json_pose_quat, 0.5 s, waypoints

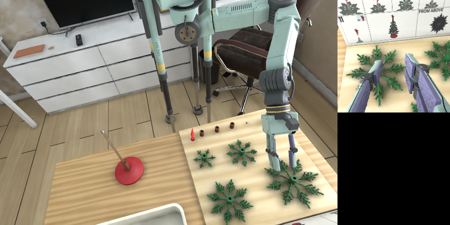R 838 91 118, 69 -14 -71, -19 -98 1, 40. Camera 1044 -230 718, -66 5 -75, 25 96 -15
{"arm": {"position": [0.838, 0.091, 0.118], "rotation": [0.039, 0.920, -0.088, 0.379], "gripper": 0.040}}

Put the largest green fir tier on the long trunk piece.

{"arm": {"position": [0.856, 0.132, 0.103], "rotation": [0.013, 0.924, -0.026, 0.382]}}
